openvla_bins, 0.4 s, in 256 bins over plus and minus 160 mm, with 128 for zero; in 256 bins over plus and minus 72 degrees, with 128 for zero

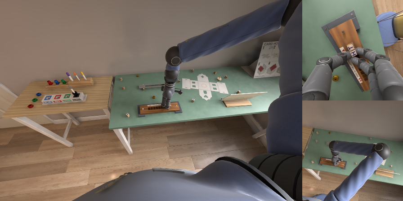R 112 29 795, 0 69 73, -37 67 -64, 2, tips 0 -14 176, 15 17 178, -15 5 176. Base. Camera 1485, 0 -62 -78

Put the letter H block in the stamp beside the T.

128 128 128 128 128 128 24 128 121 128 128 135 129 128 136 128 128 128 128
